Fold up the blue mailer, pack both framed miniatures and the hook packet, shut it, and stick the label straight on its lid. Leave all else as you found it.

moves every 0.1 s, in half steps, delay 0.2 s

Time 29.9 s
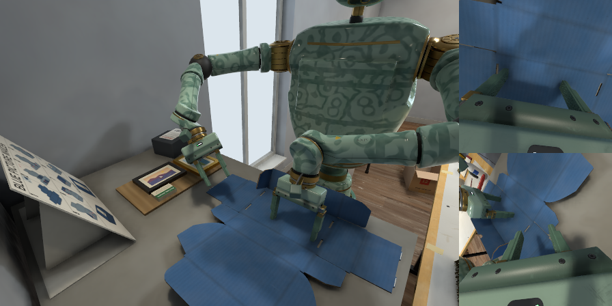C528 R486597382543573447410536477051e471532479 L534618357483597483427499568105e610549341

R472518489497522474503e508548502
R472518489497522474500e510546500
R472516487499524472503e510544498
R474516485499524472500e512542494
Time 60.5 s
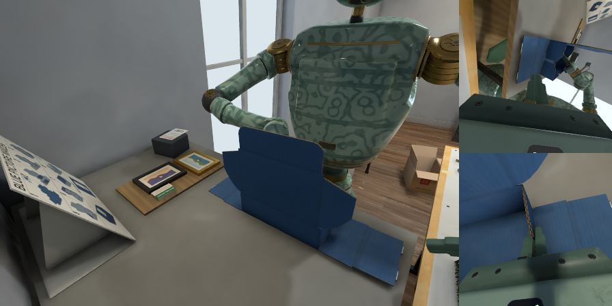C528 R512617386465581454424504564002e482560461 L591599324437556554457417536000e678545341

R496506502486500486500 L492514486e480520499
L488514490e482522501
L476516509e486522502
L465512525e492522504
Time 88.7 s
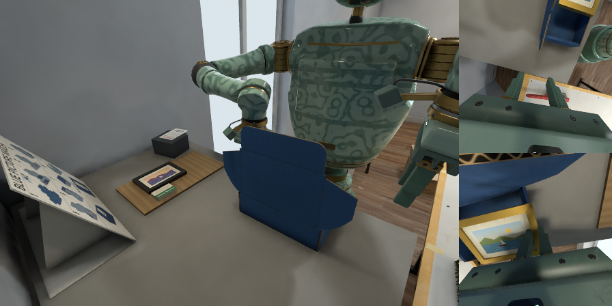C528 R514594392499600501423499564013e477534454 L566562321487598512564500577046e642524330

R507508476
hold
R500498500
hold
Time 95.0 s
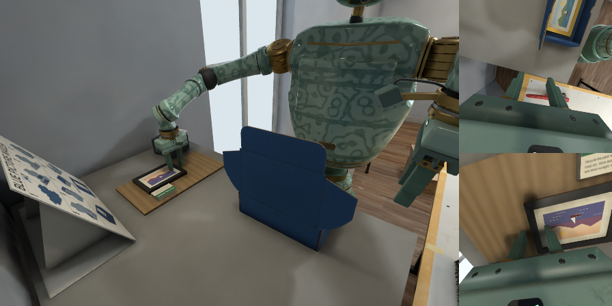C528 R442615434500600500433500425036e474545498 L566562321486598512564500577046e642524330

hold
R500504502
hold
hold
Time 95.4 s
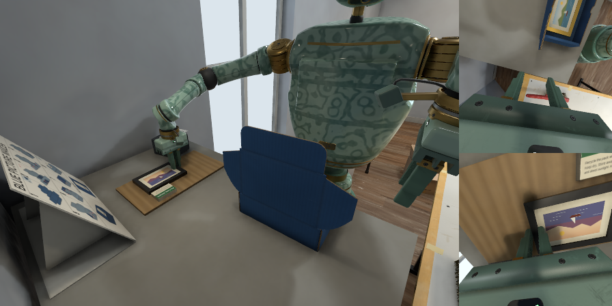C528 R442615434500600500433499425013e474545498 L566562321486598512564500577046e642524330

R500492502
R500480502500502498500
R506460496500508500500
R512448490500514500500
R520440483500524500500
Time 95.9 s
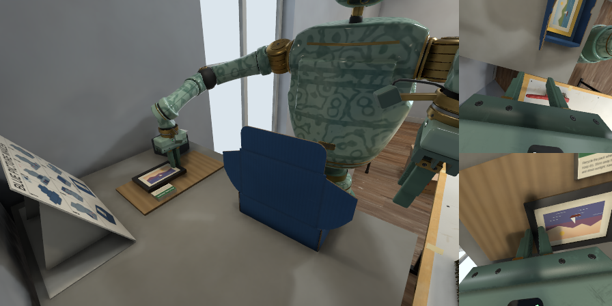C528 R442612434500600500432500427013e474544498 L565562321487598512564500577046e642524330

R525442479500532500500
R531450477500534500500
R537456475500536500500
R543468473500536500500
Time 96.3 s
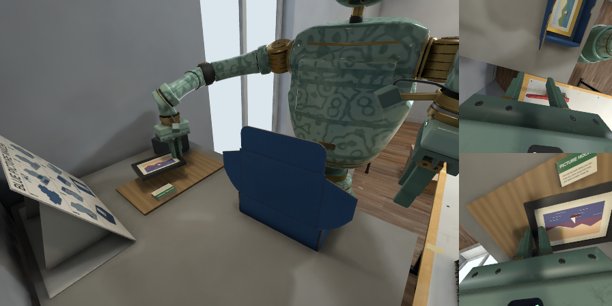C528 R447600431500600500419500442013e473540498 L566562321487598512564500577046e642524330

R549480471500536500500
R555490468498536500500
R559496468498536500500
R561498470500536500500
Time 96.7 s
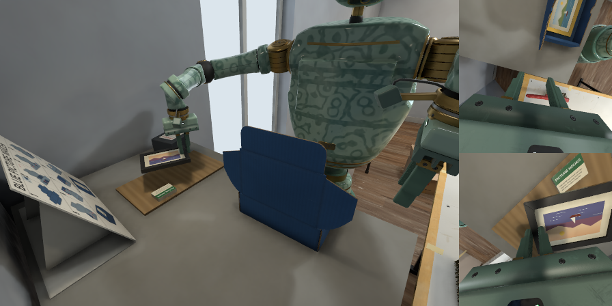C528 R457594424500600500406500467013e472537496 L566562321487598512564500577046e642524330

R559498470500536500500
R559498468500536500500
R559498468498536500500
R559498470498536500500
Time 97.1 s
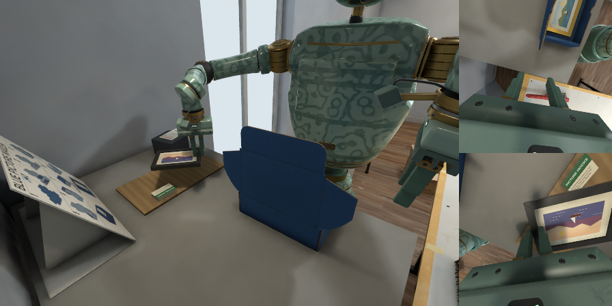C528 R470594417500600500400500495013e472537491 L566562321487598512564500577046e642524330

R561498470500536500500
R561498468500536500500
R559498468500536500500
R559498468500536500500
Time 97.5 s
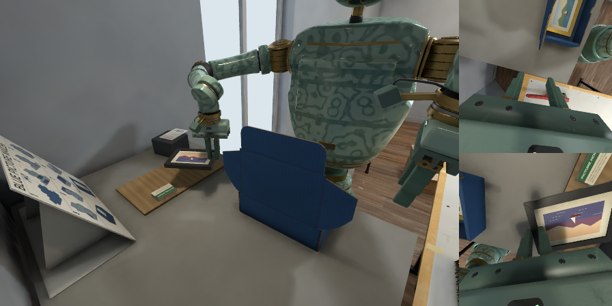C528 R484594411500600500403500523013e471537483 L566562321487598512564500577046e642524330

R561498468500536500500
R561498468498536500500
R561498466498534500500
R563498460500526500500
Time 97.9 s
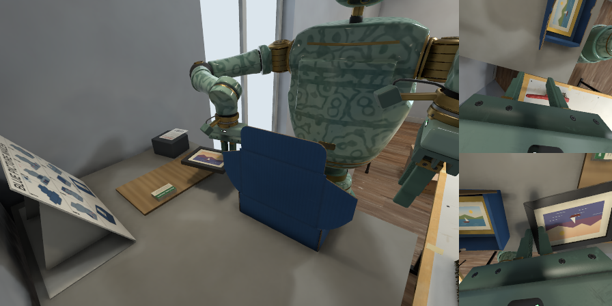C528 R497594403500600500413500549013e472536473 L566562321487598512564500577046e642524330

R571498452500516500500
R576498442500508500500
R578498438
R578498436
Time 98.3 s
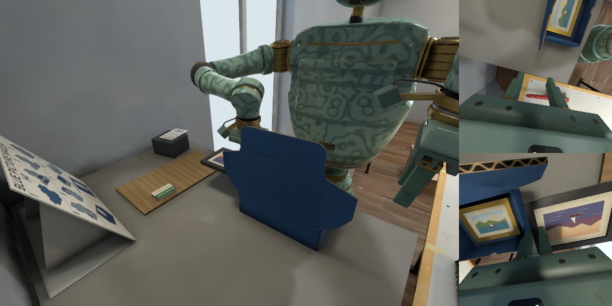C528 R512594394500600500423500563013e475535459 L566562321487598512564500577046e642524330

R580496434
R578498434
R578498434
R576498434e568506428
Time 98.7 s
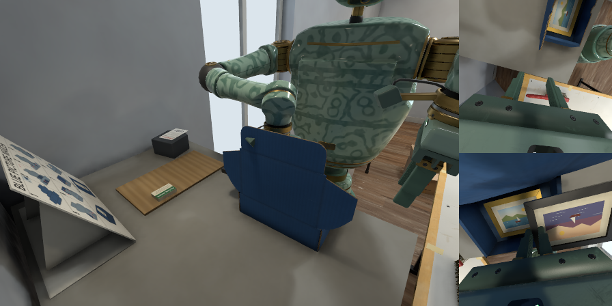C528 R527594381500600501423500564013e485534439 L566562321487598512564500577046e642524330

R572500432e572512436
R550506441
R525510453
R507508474
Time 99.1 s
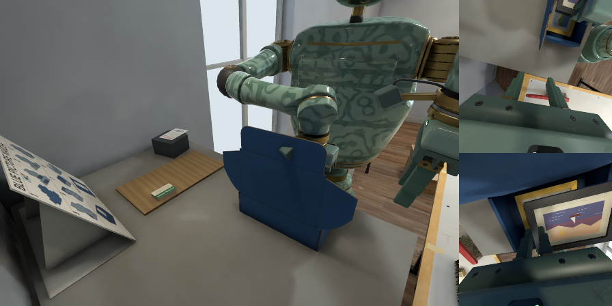C528 R546594364500600501423499564013e500535423 L566562321486598512564500577046e642524330

hold
hold
hold
R500512502
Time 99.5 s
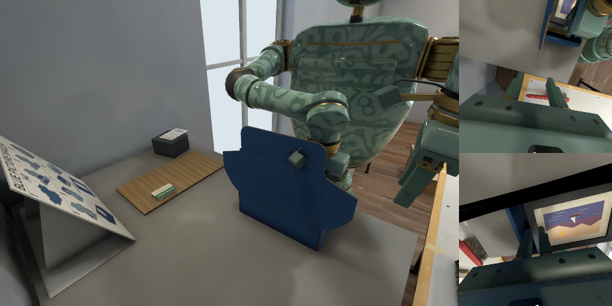C528 R548596359500600500423500564013e506536419 L566562321487598512564500577046e642524330

R500530502
R500550502
R500560504
R500552504
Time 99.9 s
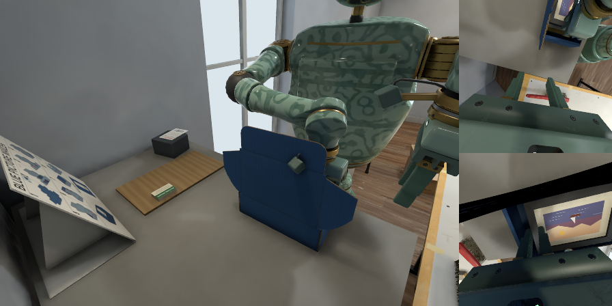C528 R548601359500600500423500564013e507539419 L566562321486598512564500577046e642524330

R498538502
R500522502
R500514502500500500517
hold
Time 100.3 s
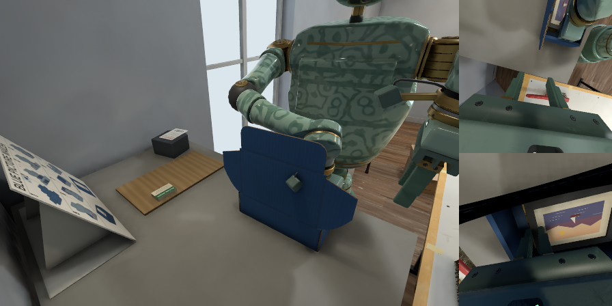C528 R548612360500600500423500564013e508546420 L566562321486598512564500577046e642524330

hold
hold
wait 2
R500476500
R500452502
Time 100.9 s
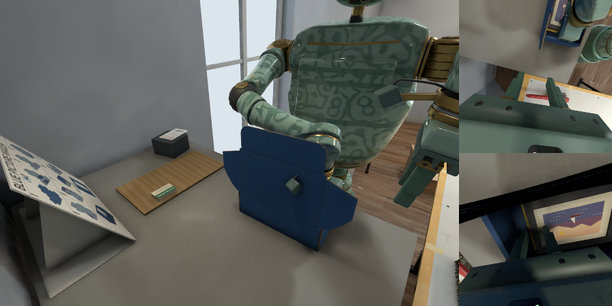C528 R548613360500600500423500564030e508547420 L566562321486598512564500577046e642524330

R494428508
R482416517498500502507
R459438539
R438470560498500504506
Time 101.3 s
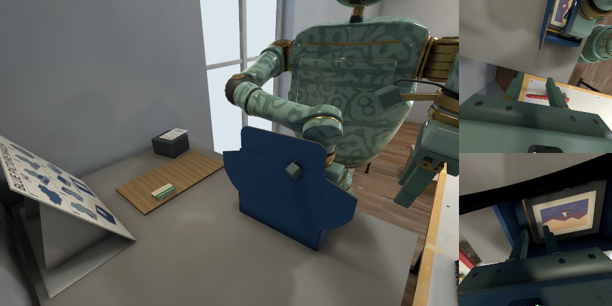C528 R547601361500600500423500564030e506541420 L566562321486598512564500577046e642524330

R426488570496502504500
R424494572496502504507e428498578
R424496572496502504500e436502582
R426498572496502504506e444500586
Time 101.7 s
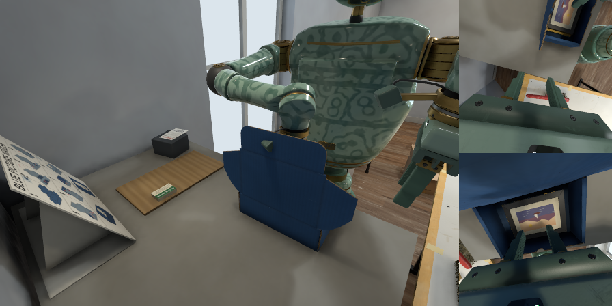C528 R532594374497600496424501564051e492534431 L566562321486598512564500577046e642524330

R426498572498500504500e451500589
R424498572498500506506
R424498572496502506500
R424496572496502504506
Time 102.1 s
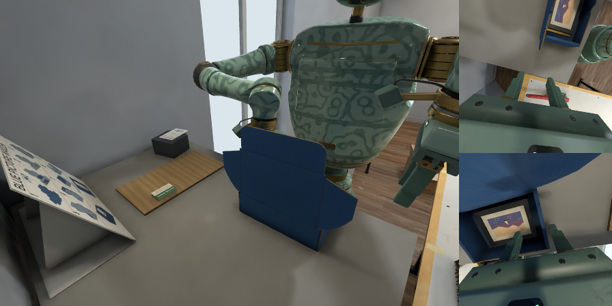C528 R516594389494600492424500565062e479535450 L566562321486598512564500577046e642524330

R424496572496500504500
R422498568496502506505
R418500556496502506500
R411502539494502506500
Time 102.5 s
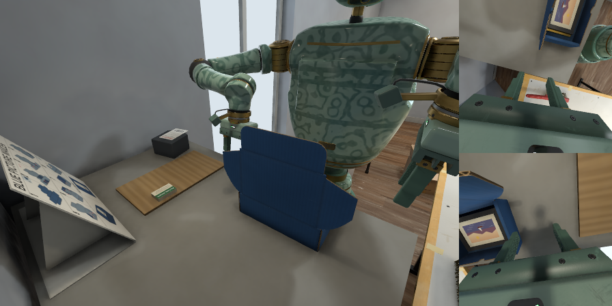C528 R499593404491599488424501566073e472534473 L566562321486598512564500577046e642524330

R404510509492502508500
R399514483490502510500
R399514471490504512500
R401514469488504512500
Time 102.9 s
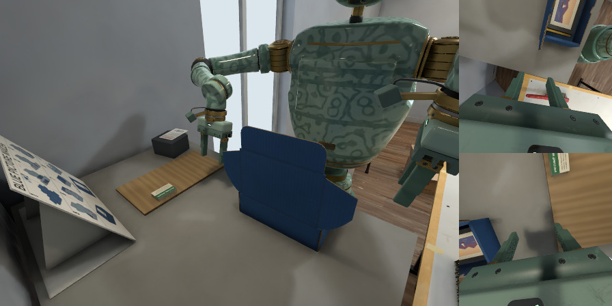C528 R478594410485597483425500566073e471535489 L566562321486598512564500577046e642524330

R401514467488502510500
R403512467488502510500
R403514467486504512500
R407516469486504512500
